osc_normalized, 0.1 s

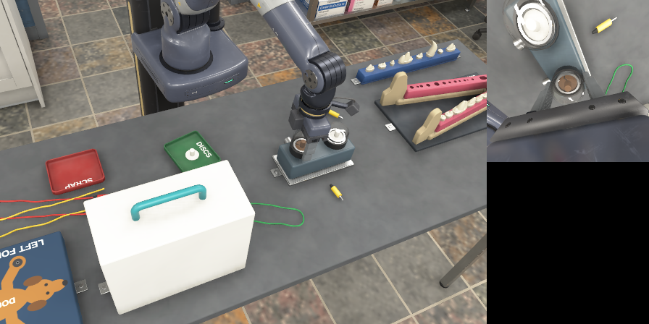R 581 46 944, -1 -1 -100, 96 -28 -1, 58. Camera 1081 -496 1756, -50 38 -78, 52 85 8

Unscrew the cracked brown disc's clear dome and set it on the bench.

[0.000, 0.000, 0.000, 0.000, 0.000, 0.284, 0.12]
